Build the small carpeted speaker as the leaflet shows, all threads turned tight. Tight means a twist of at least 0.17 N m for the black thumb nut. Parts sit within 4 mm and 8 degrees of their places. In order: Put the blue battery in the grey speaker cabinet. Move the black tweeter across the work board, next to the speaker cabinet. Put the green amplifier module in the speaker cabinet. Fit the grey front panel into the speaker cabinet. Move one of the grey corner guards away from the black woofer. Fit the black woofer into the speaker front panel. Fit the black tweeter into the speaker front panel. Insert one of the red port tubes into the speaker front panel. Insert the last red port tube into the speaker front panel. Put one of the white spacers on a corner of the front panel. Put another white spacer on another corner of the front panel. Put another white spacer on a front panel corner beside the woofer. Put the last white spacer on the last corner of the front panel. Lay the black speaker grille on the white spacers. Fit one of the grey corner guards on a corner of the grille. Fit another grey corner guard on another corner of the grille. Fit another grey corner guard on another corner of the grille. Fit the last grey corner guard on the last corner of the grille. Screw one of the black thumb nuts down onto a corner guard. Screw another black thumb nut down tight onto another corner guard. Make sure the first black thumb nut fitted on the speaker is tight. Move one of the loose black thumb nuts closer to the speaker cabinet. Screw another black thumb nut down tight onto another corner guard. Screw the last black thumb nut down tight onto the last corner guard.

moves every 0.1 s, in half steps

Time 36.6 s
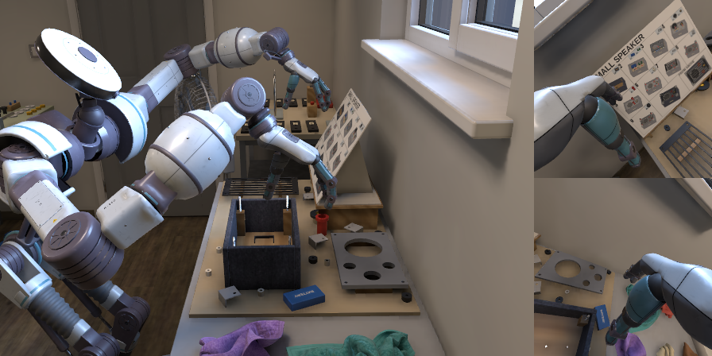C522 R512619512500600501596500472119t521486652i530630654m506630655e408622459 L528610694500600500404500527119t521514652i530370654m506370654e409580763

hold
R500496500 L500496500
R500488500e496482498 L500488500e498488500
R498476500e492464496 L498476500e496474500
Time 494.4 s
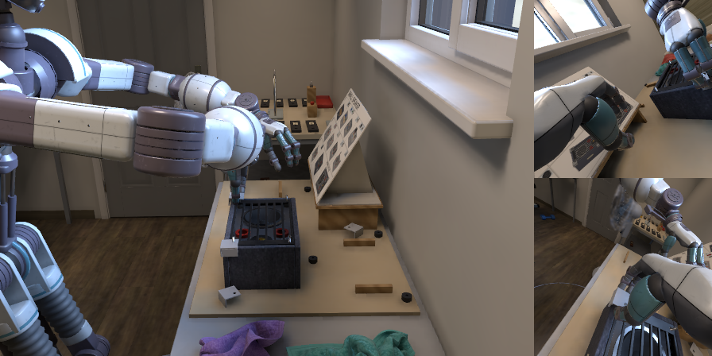C522 R471649589490599503503497600037t521530653i533588654m509588654e455567454 L508642634532588465442547566058t522482653i534403655m509403655e376584710

R498506501493500488500
hold
hold
hold
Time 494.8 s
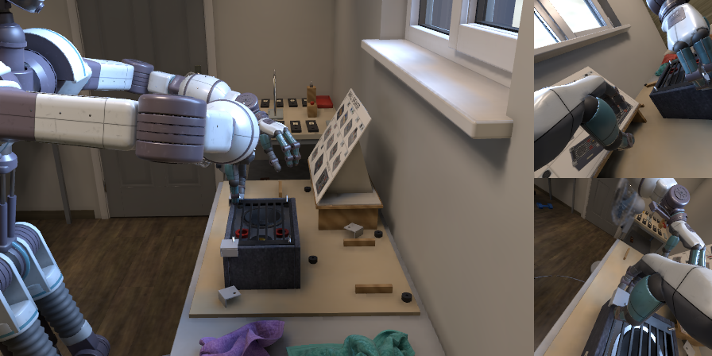C522 R471650589495600500503501600037t522530653i533588654m509588654e456563456 L508642634532588465442547566058t522482653i534403655m509403655e376584710

Rt500513498i500492499m500493499
Rt500505499i500497499m500497499
Rt500499500i500501500m500500499
Rm500501500
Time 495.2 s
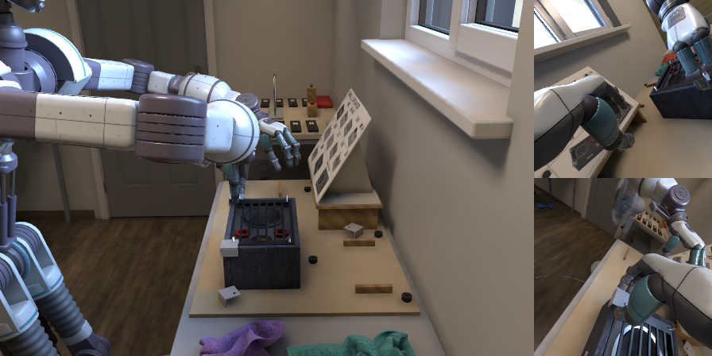C522 R471650589495600500503501600039t522529653i534588654m509588654e456563456 L508642634532588465442547566058t522482653i534403655m509403655e376584710

R500506498i500501500m500501500
Rt500499500i500501500m500501500
Rt500497500i500503500m500503500
Rt500491500i500507500m500507500
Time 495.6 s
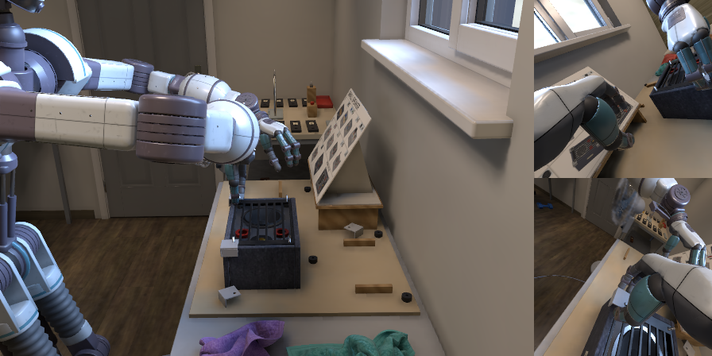C522 R471650589495600500503501600041t522529652i533590654m509590654e456563456 L508642634532588465442547566058t522482653i534403655m509403655e376584710

Rt500488500i500507500m500507500
Rt499487501
R500504498t499489501
Rt499491501
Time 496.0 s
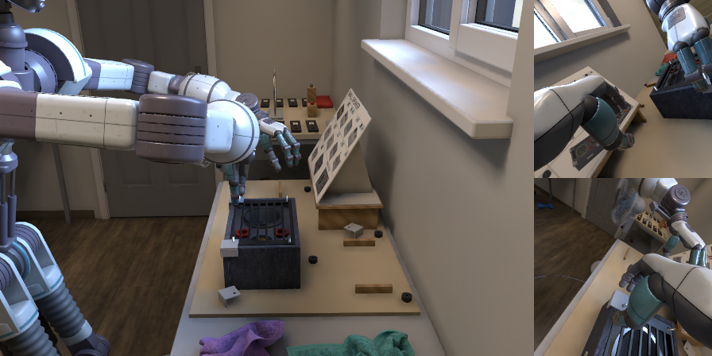C522 R471650589495600499503501600059t521518653i533597654m509597654e456563456 L508642634532588465442547566058t522482653i534403655m509403655e376584710

Rm500500501
hold
R500502498t500497500
R500490498t500499501
R502474499
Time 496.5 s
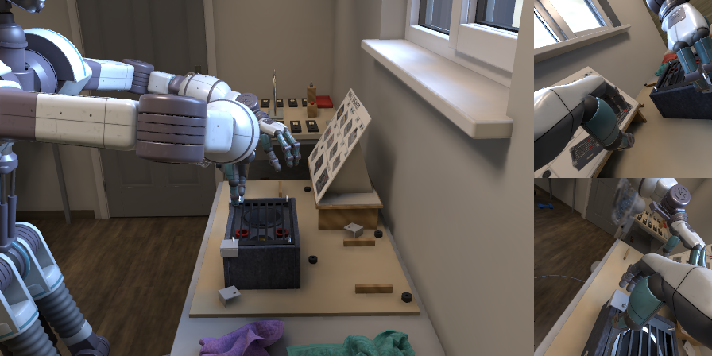C522 R471649589495600499503501600064t521513653i533597654m509597655e456563456 L508642634532588465442547566058t522482653i534403655m509403655e376584710

R502458500t500504500e499472496
R502454500t501505499e499468498
R502468500e499480498
R500486500500500500500t500502500e499494498
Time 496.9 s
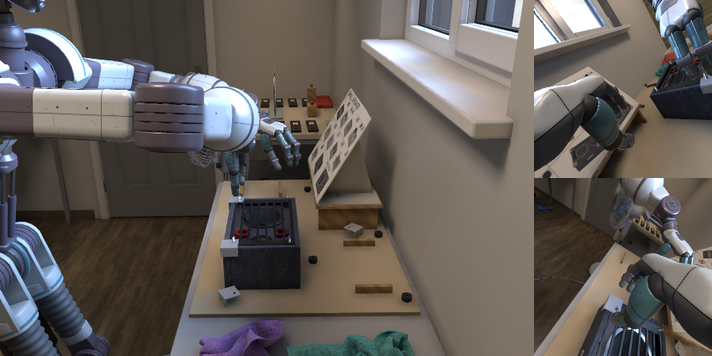C522 R472641589496600500503500600059t521518653i533597654m509597655e455557455 L508642634532588465442547566058t522482653i534403655m509403655e376584710

R500498500
hold
hold
hold
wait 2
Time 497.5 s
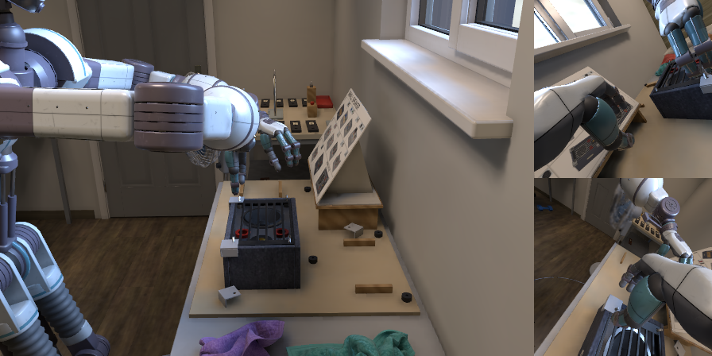C522 R472640589496600500503500600058t521518653i533597654m509597655e455557455 L508642634532588465442547566058t522482653i534403655m509403655e376584710

R499504469500486500500
R498506434500468500500
R497506404500450500500e472576429
R498504392500438500500e470576437
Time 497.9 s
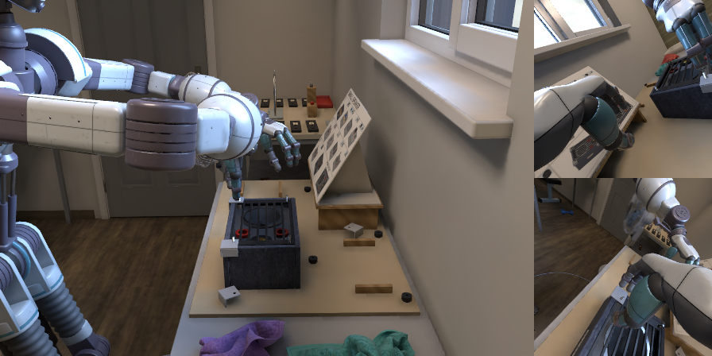C522 R471641577497600499482500598058t521518653i533597654m509597655e452565446 L508642634532588465442547566058t522482653i534403655m509403655e376584710

R497504394500430500500e476554455
R499498403500426500500e483526475
R497502411498426501500e492516490
R499502413498426501500e499506498
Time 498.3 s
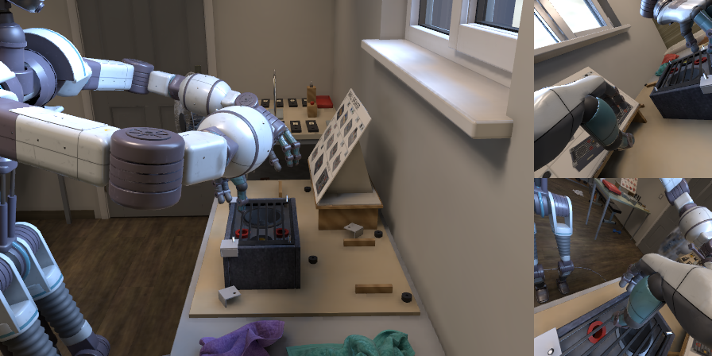C522 R471641556499600499436500577058t521518653i533597654m509597655e448573438 L508642634532588465442547566058t522482653i534403655m509403655e376584710

R498504415498426501500e501502502
R499502413498426501500e501496502
R499502413498426501500e502492500
R497506413498426501500e502476499
